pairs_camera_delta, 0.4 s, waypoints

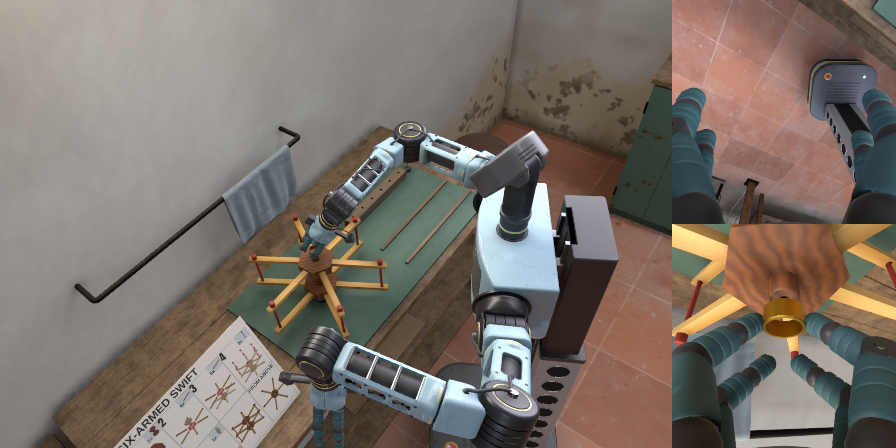R -77 63 1546, -42 52 75, -24 73 -64, 27, tips 19 -21 131, 19 22 131, -19 13 129, -19 -14 129. L -1 361 1047, 11 67 73, 17 -74 65, 112, tips 19 66 131, 19 -66 131, -19 -66 131, -19 66 131. Base. Camera 1404, -11 -68 -73

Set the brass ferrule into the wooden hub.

R: position x=+3 y=+16 z=+17 rotation rx=+0.3 ry=+0.0 rz=-0.1 grip=-15 thumb thumb_x=+0 thumb_y=+5 thumb_z=-2 index index_x=-1 index_y=-8 index_z=-2 middle middle_x=+0 middle_y=+1 middle_z=+1 ring ring_x=+0 ring_y=+1 ring_z=+0 | L: position x=+0 y=+0 z=+0 rotation rx=+0.0 ry=+0.0 rz=+0.0
